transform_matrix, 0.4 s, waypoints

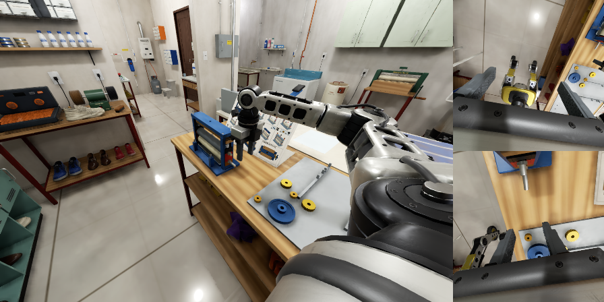R 415 -406 165, 0 0 -100, 3 -100 0, 48. L 403 16 531, 0 0 -100, 0 -100 0, 110. Base. Head -40 34. Camera 108 -57 493, 63 -53 -56, -64 -77 0
right matrix: 1.000 0.029 0.003 0.415 0.029 -1.000 -0.002 -0.406 0.003 0.002 -1.000 0.165; gripper: 0.048
left matrix: 1.000 0.001 0.000 0.403 0.001 -1.000 -0.002 0.016 0.000 0.002 -1.000 0.531; gripper: 0.110
base: 0.000 0.000 0.000
head: -0.698 0.600

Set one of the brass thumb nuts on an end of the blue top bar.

right matrix: 0.994 0.109 0.001 0.317 0.109 -0.994 -0.001 -0.385 0.001 0.001 -1.000 0.062
left matrix: 1.000 0.001 0.001 0.403 0.001 -1.000 -0.001 0.016 0.001 0.001 -1.000 0.531
